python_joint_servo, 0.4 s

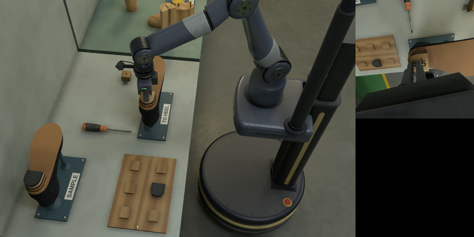R joints -22 34 75 0 71 -168, 512 185 1038, 0 0 -100, 18 -98 0, 10. Torso joints 526. Base. Camera 291 1036 2067, 7 -60 -80, -99 -13 0
arm.servo_j([-0.385, 0.594, 1.310, 0.005, 1.234, -2.939])
arm.gripper.move(0.010)
torso.move(0.526)
base.move(0.000, 0.000, 0.000)

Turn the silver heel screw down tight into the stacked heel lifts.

arm.servo_j([-0.385, 0.594, 1.310, 0.004, 1.235, -2.820])
arm.gripper.move(0.000)
